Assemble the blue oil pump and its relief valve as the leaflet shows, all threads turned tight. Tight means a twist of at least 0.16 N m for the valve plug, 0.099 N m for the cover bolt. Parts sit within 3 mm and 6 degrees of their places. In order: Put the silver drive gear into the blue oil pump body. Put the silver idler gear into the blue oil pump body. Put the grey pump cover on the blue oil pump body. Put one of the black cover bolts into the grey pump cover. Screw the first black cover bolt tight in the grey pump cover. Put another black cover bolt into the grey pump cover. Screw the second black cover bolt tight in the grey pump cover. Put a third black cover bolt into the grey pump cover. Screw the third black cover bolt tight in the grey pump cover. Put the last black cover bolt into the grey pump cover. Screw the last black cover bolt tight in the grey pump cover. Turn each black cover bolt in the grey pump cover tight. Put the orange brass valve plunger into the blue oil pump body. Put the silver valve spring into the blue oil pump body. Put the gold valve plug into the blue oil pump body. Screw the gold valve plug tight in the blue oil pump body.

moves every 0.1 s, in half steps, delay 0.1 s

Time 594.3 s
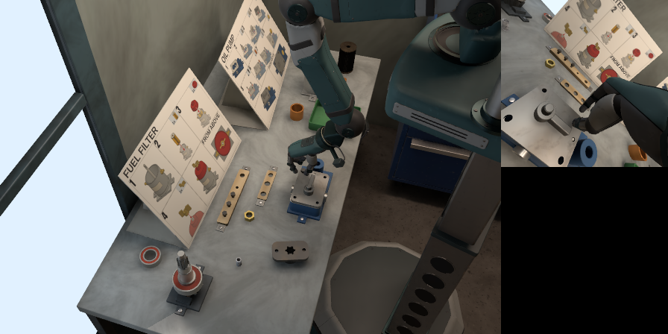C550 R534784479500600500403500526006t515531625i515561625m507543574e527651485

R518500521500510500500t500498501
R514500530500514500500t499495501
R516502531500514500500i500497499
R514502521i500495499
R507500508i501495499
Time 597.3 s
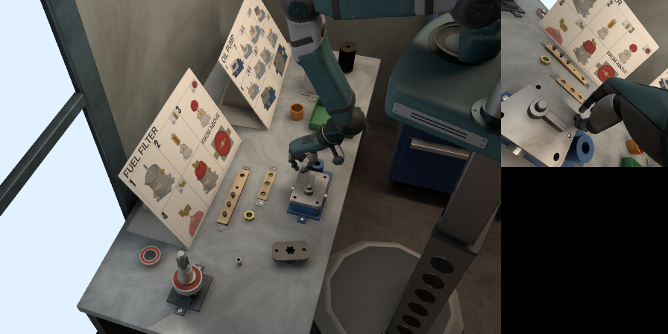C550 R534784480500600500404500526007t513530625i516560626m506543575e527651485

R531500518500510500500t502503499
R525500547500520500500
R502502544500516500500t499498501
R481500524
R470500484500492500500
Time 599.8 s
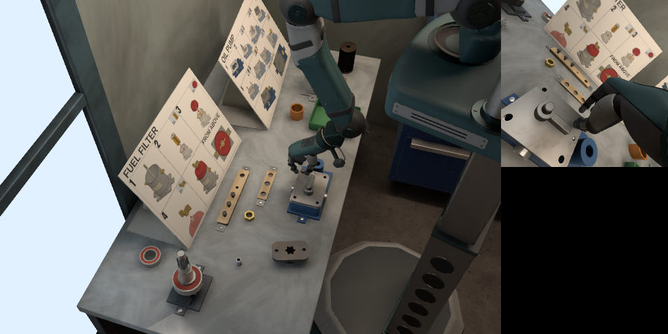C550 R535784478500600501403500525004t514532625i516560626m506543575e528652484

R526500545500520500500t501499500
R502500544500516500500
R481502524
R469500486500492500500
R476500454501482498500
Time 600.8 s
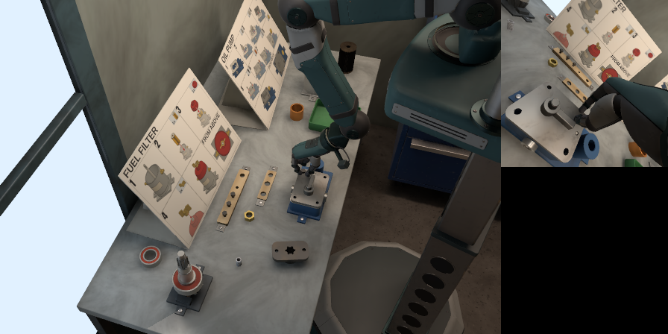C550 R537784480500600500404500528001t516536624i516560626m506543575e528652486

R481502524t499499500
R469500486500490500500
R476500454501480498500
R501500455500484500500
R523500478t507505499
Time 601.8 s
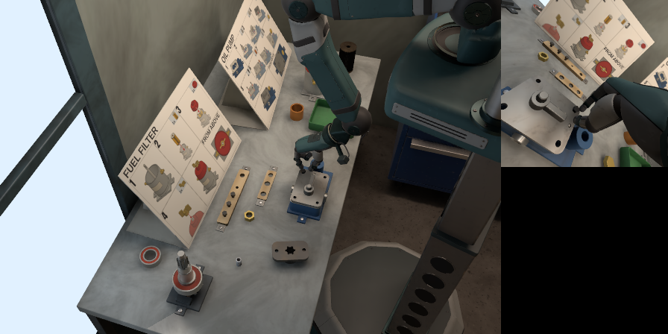C550 R539785484500600500406500535003t516534624i516560626m506543575e530653492

hold
R496500503
R485500508
R469500507500498500500
R465500480500488500500
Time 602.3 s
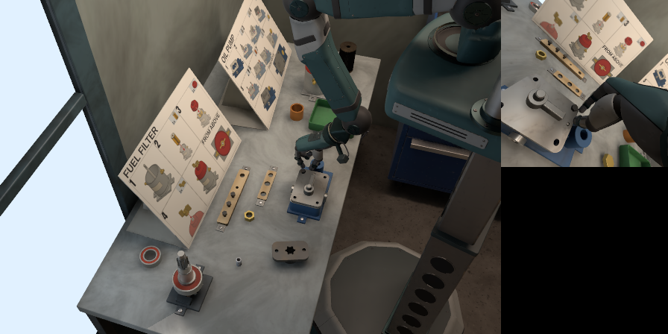C550 R537785485500600500406500535002t515534625i516560626m506543575e530651492

R475500453500480500500
R501498455502484501500
R524500476t507505499
R532502517500510500500t503504499
R526500545498520499500t501499500
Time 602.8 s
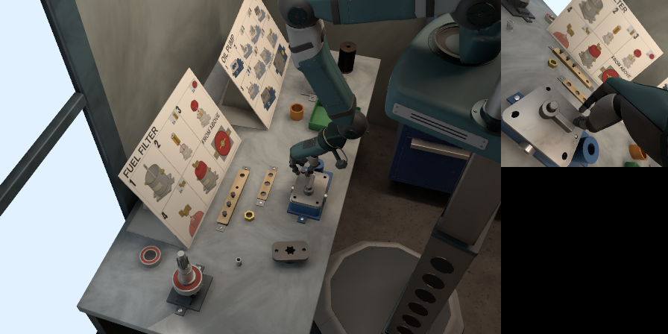C550 R536784479500600501403500525000t515537624i516560626m506543575e528652486

R502500544498516499500i500499500
R481502524500506500500i500495499
R467500485500490500500
R476500454500482500500
R501500455500484500500i500501500
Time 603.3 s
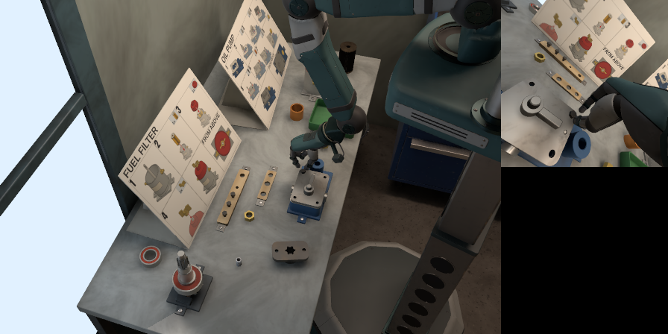C550 R534784483501600500404501530005t510531625i516559626m506543575e528651487

R523502478499494502500t506505500
R532502517500510500500
R526500545500520500500
R502500544500516500500t500497500i500499500
R481502524500506500500i500495499
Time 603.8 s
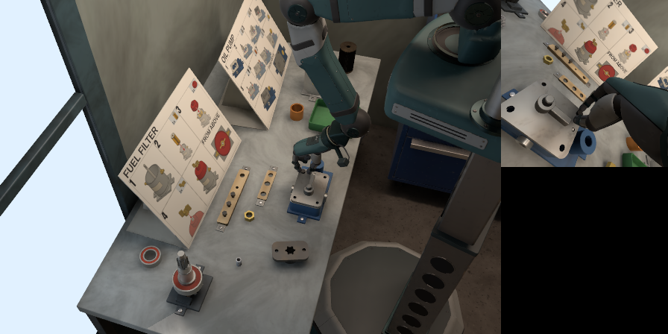C550 R538784484500600500406500533003t516535625i516563626m506543575e530652491

R474500498500496500500
R482500477500490500500
R489500469500488500500
R491500470500488500500
R507502474t507504500
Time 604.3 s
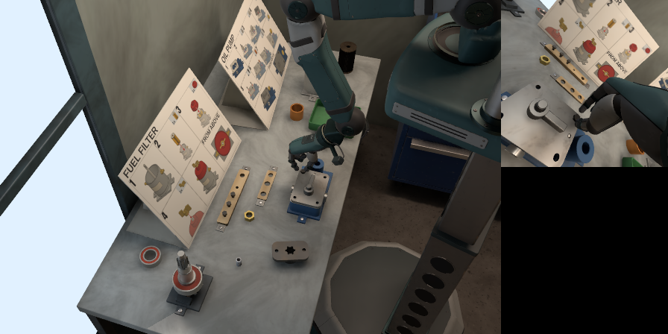C550 R534784481500600500404500528006t510530624i516560626m506543575e528651486

R524502483t506505500
R528500503500504500500t502503500
R518500521500510500500t500499501
R514502530500512500500t498495501
R514502530500512500500
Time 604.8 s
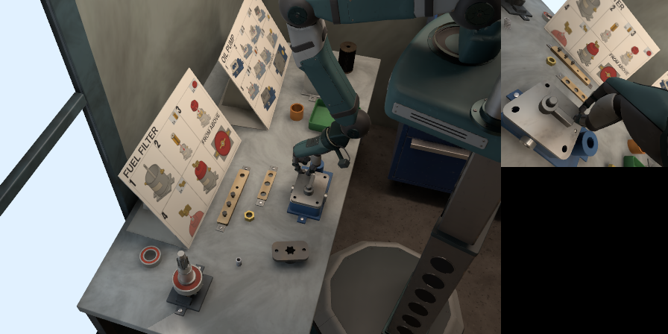C550 R537784480500600500404500528001t517536624i516562626m506543575e528652487

R497506528t499499500
R477504518i500497499
R474500498501496498500
R483500480500492500500
R488500471500488500500i500501500
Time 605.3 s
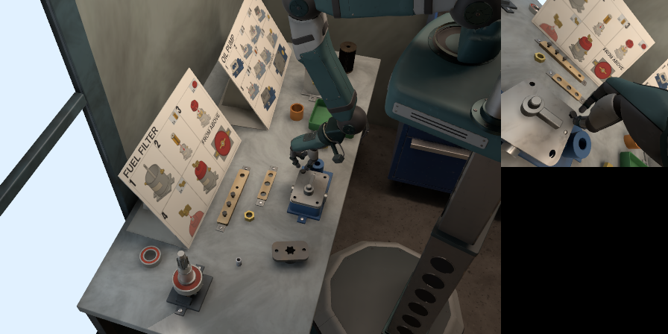C550 R535785484500600500405500532004t513532625i516559625m506543575e529651489

R491500470500488500500t504503499
R506500476t506505499
R523500485t504506499
R528500503500504500500
R518500521500510500500t500499500
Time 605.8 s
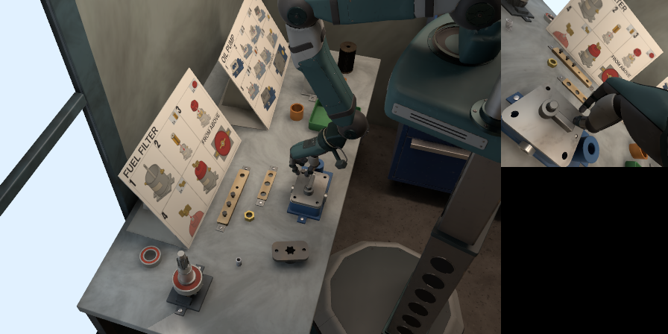C550 R536785479500600500403500526001t516535624i516560625m506543575e528652485

R515502528500512500500t499496501
R512504529500512500500
R495506527i499499500
R476506519i499500501
R473502500499496497500
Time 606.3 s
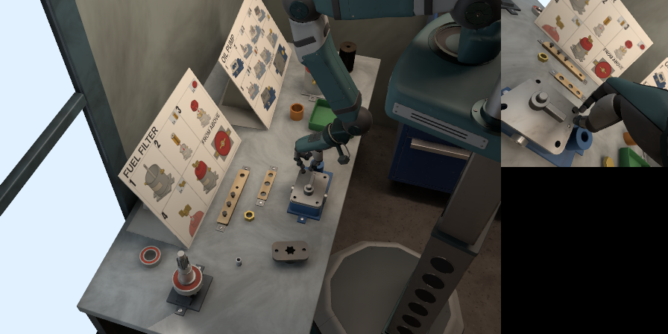C550 R538784484499600500406499533002t516534624i516559625m506543575e530652491

R483500480501492498500
R489500469500488500500
R491500470500488500500i500501500
R506500476t506505499
R524500483t503506499
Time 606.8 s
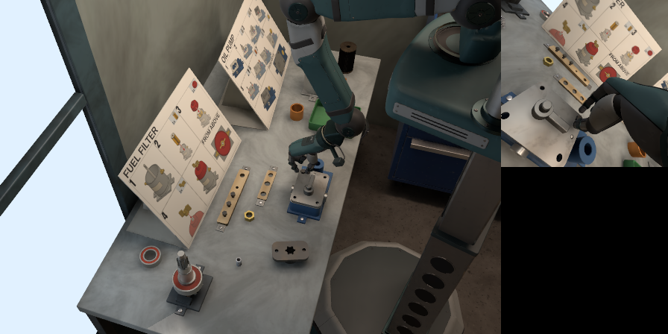C550 R534785480501600500403500526005t514531625i516560626m506543575e528651485

R528500503499504502500
R518500521500510500500t500499500
R514500530500512500500t499496501
R514502530500512500500i500496499
R498502526
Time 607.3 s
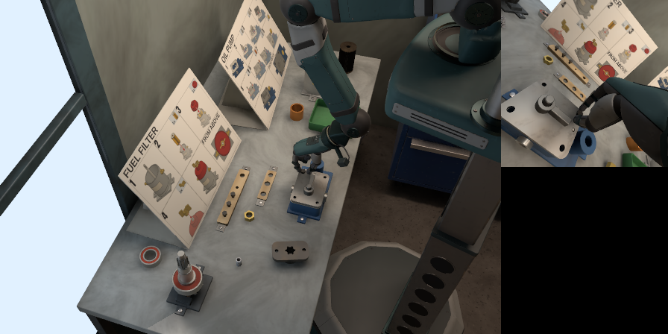C550 R538784482500600500405500531004t516535624i515564627m506543575e529653490

R476500517i500494498
R472500497500496500500i500498499
R483500480500492500500i500501500
R488500471500488500500
R491500470500488500500
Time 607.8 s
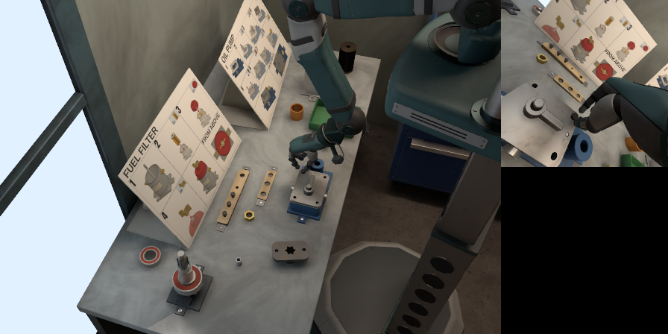C550 R534784483500600500405500530005t511531625i516559625m506543575e528651487

R506502476500492500500t506505499
R524502483t505506499
R528500503500504500500t502502499
R518500521500510500500t500499500
R514502530500514500500t499495501
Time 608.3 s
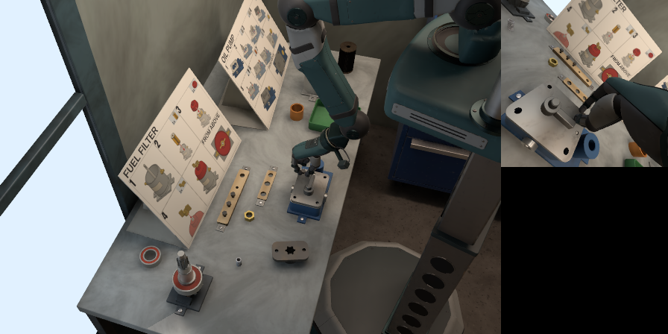C550 R537784480500600500404500527000t517537623i516561625m506543575e528652487

R515502528498512499500t499498501
R514506521499508497500i499499500
Rt499500500i499500501
hold
hold
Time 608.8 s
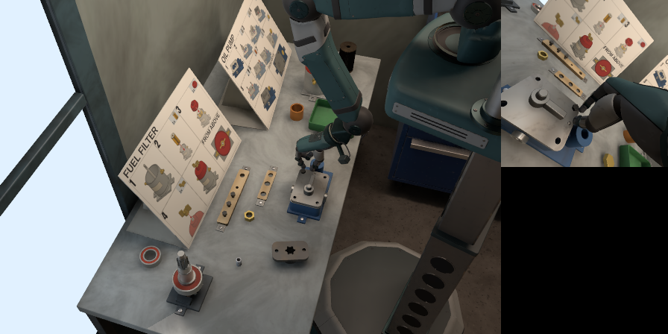C550 R539785484500600500406500534003t516534624i516560625m506543575e530653491

R499480502t500494500i500505499
R497462501501500503500i500507499
R486458497504494509500i500506500
R473468491509488514500
R458484485512484520500
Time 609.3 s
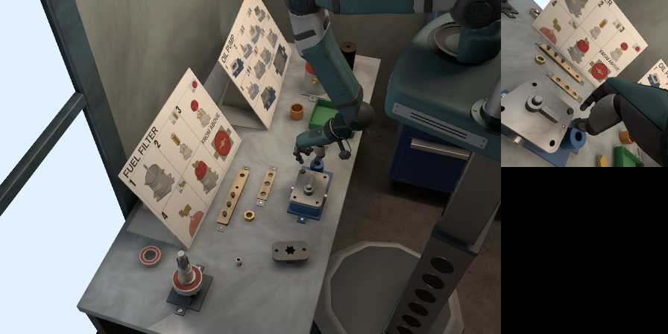C550 R537778484497600502405496532011t515528624i516566625m506543575e529648490

R451500481514482525500
R446510479516480531500i500499500
R441512479516480531500
R429514477518478527500
R414518474518476521500
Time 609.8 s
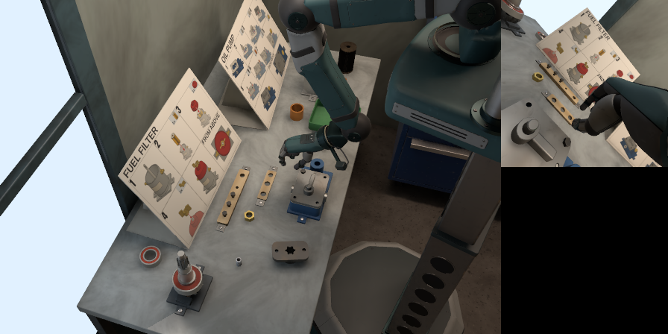C550 R523778480473595513405471513011t515528624i516566626m506543575e528657480

R403520470514476507500
R399522468512476490500
R404520473509480478500
R414518476507482470500
R420518477507484465500
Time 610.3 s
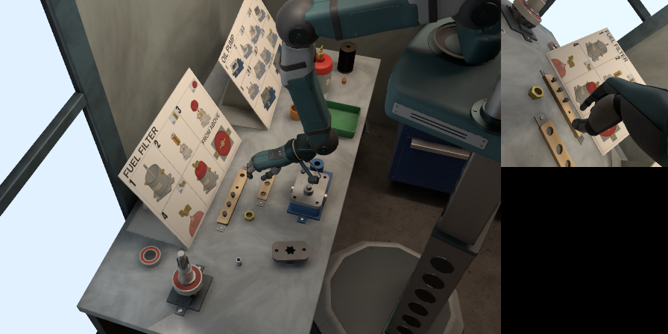C550 R500783473471594518404472492011t515528624i516566626m506543575e526655472

R426520478505484464500
R446528483505488473500
R469538491501494485500
R487538495501498494500
R496532498
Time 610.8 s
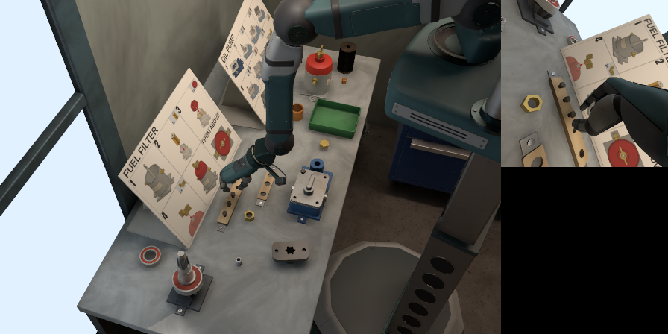C550 R485792469493598520402497480011t515528624i516565626m506543575e525654468

R501518498
R501506498500500500500
hold
hold
Rt500505500i500495500
hold
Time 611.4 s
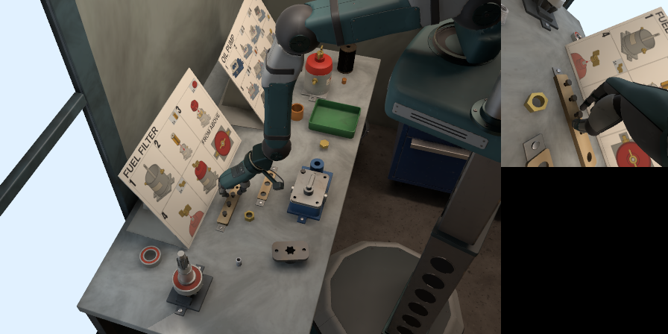C550 R485795469493598520402497480011t515528624i516565626m506543575e526656468

Ri500494500
Rt500504500i500494500
Rt500504500i501494500
Rt500500499i500498499
Rt500504499i501495498m500500499
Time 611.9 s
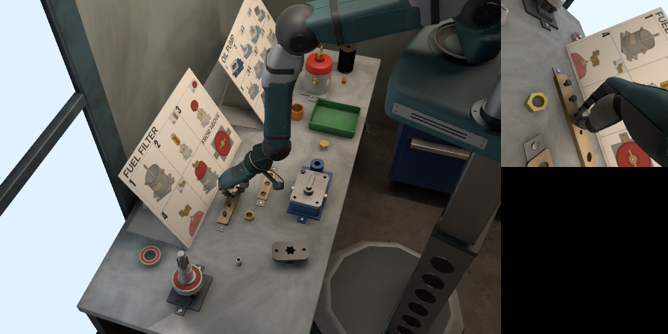C550 R485795469493598520402497480002t515533625i516558626m506543575e526656468

Rt501508497i502491496m500500497
Rt501511497i502490497
Rm500500497
Ri501490497m500500497
Rm500500497
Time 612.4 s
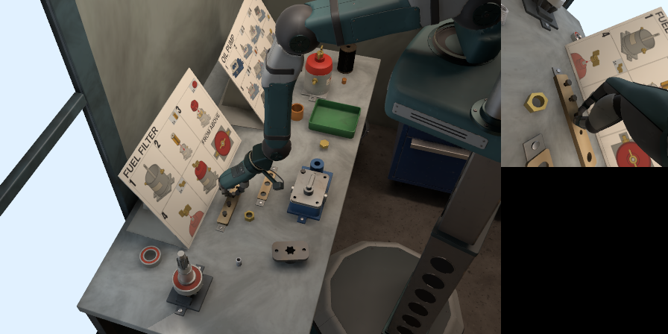C550 R485795469493598520402497480001t515534624i516558626m506544572e526656468

Rm500500497
R500496500
R500482500m500500497
R503464499
R513446497m500500497
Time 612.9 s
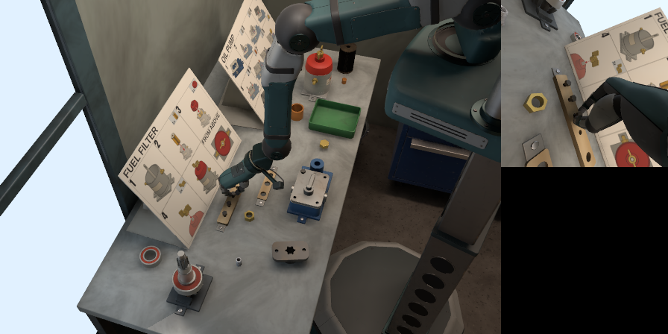C550 R485793469493598520402497480001t515534624i516557626m506544567e525652468

R529438492500498500500
R559450486m500501497
R588470478500496500500
R601482474500494500500
R604486473501492498500
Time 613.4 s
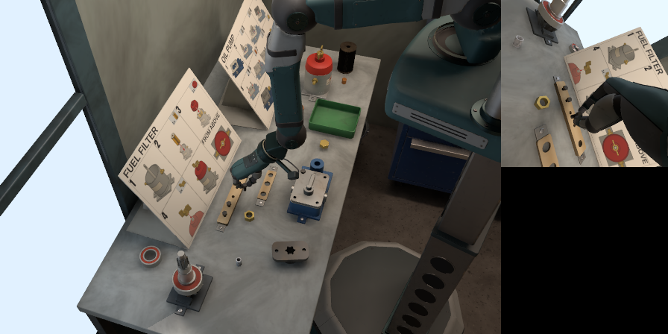C550 R496781466493598519402497478002t515534624i516557626m507545563e524642466

R604488473501492498500
R606490474500492500500
R607490472500490500500
R607492472500490500500
R601494474500488500500
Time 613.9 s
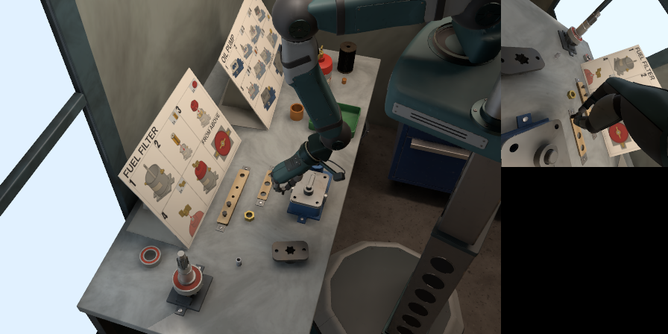C550 R523778459491598519404497471002t515534624i516557626m507545563e524643460

R593498476500488500500
R568508481500490500500
R542516488
R519514494501498498500
R505506498501498498500
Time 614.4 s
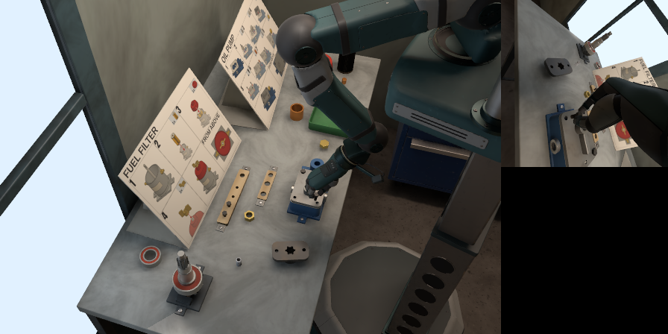C550 R543778454489598519407497463002t515534624i516557626m507545563e525653453

hold
hold
hold
R500502500
R500504500
R501508498
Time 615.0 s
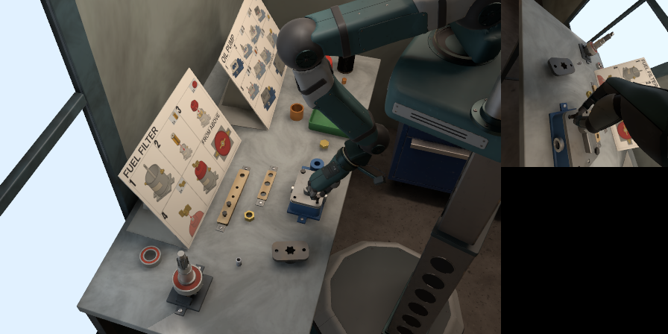C550 R544780454490598519407498462002t515534624i516557626m507545563e526654453

R501510498
R500512500
R500510500
R500510500
R500510500
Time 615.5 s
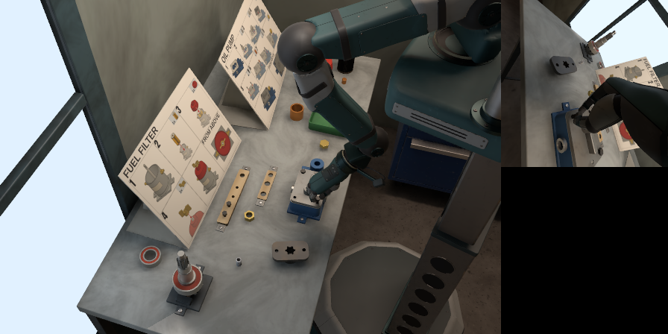C550 R544782454490598519407498462002t515534624i516557626m507545563e526656453

R500512500
R500510500
R500506500
hold
hold
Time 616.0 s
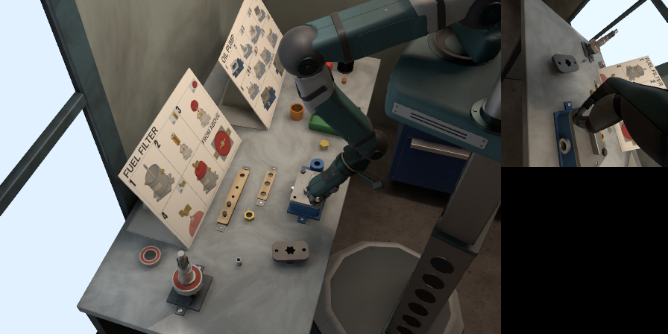C550 R543784454490598519407498462002t515534624i516557626m507545563e527658453

Rt502507498i501493497
Rt500502499i500497499
Rt500499500i500501500
Rt500498500i500502500
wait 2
R500500500498502499500
R500500504494510499500t500501500
R500498509490518497500
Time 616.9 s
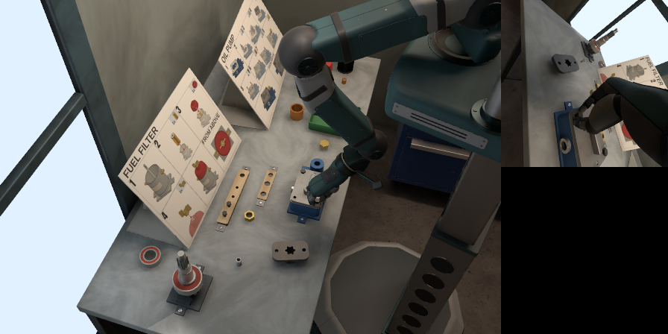C550 R543784454491598517406498465005t515532624i516560625m507545563e527658453

R499498511487524495500
R498498512483528494500
R499498515482530495500
R499498515484530496500
R500500513487526495500i500501500m500500501
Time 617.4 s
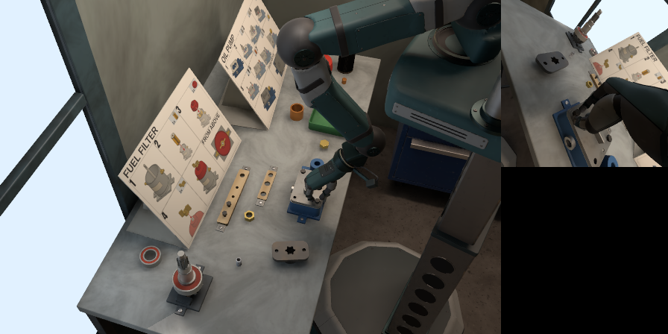C550 R543784456497600506401498486005t515533624i516560626m507545563e526657458

R497500510488520496500m500500502
R491498504m500499507
R485498499m500499504
R491500486500494500500m500499507
R499500475500488500500m500500505
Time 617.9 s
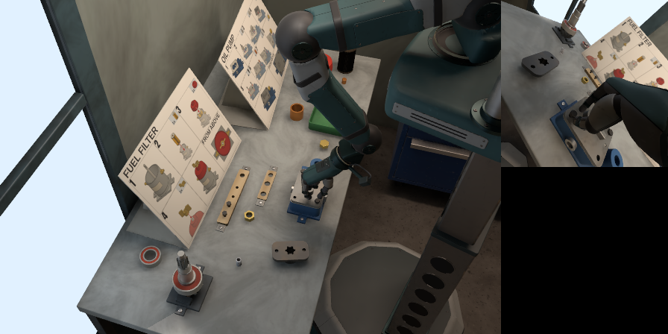C550 R542784457500600500400500496005t513532624i516561626m507543569e525655460

R501500467500486500500t502500500m500500505
R500500469500486500500t504502500
R513500480t504504500
R527500496t503505500
R525500513500504500500t500502500
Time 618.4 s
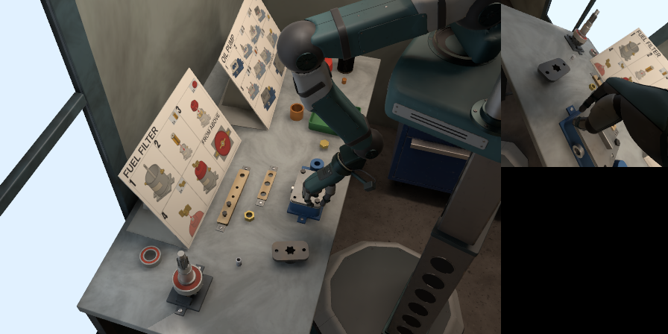C550 R544784451500600500401500488005t516533625i516561626m507543574e526656453

R509500525500510500500t499500500
R500500531500514500500
R499500533500514500500i499497499
R488500523500510500500i499495499
R471500508500504500500i500495499
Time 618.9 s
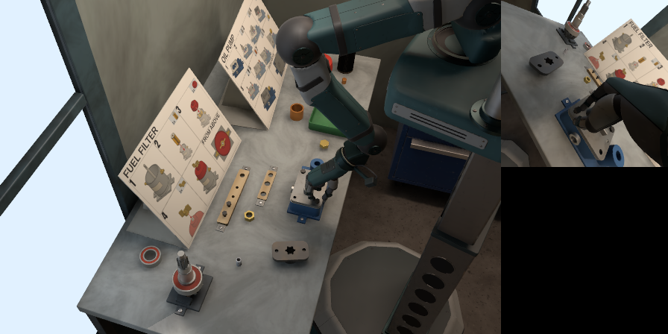C550 R545784458500600500400500497005t515533625i515562626m507543574e526657461

R475500487500494500500i500499500
R493500474500488500500
R500500469500486500500
R502500470500488500500
R515500481500492500500t505504499
